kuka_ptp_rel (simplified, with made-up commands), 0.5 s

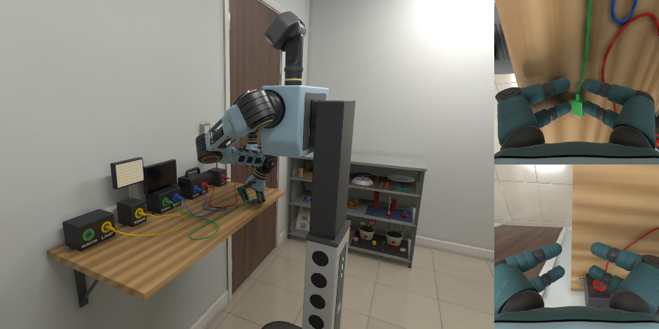R joints 68 77 -86 115 -103 76 125, 400 -336 101, 0 0 -100, -8 100 0, 33, tips 19 -25 109, 19 25 110, -19 25 110, -19 -25 109. L joints 60 -8 -113 96 -138 94 119, 281 -76 5, 36 14 -92, 93 4 37, 14, tips 19 15 109, 19 -15 109, -19 -15 109, -19 16 110. Torso joints 846. Base. Camera -345 1007 472, 49 -84 -22, -86 -50 0

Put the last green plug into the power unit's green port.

R: PTP_REL {A1 0.00, A2 -0.08, A3 -0.01, A4 -0.04, A5 -0.02, A6 0.02, A7 0.04}
L: PTP_REL {A1 -0.80, A2 3.74, A3 6.19, A4 -4.00, A5 9.52, A6 -5.28, A7 -9.45}
L: GRIP(13.6)
